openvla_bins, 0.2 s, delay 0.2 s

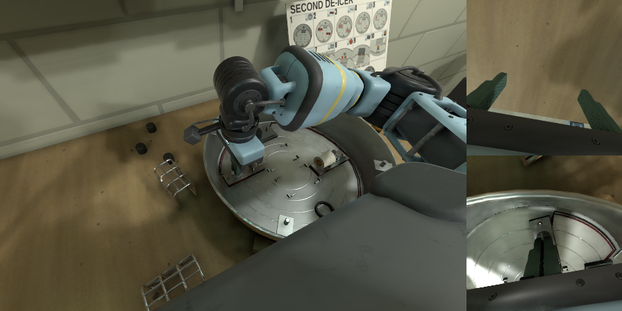R 9 29 449, 0 61 79, -47 -70 54, 2. L -465 209 171, 1 62 79, 90 -35 26, 110. Base. Head -26 52. Camera 413, 0 -62 -78

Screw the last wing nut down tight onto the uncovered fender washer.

128 128 128 128 128 128 66 128 128 128 128 128 128 255 128 128 128 128 128
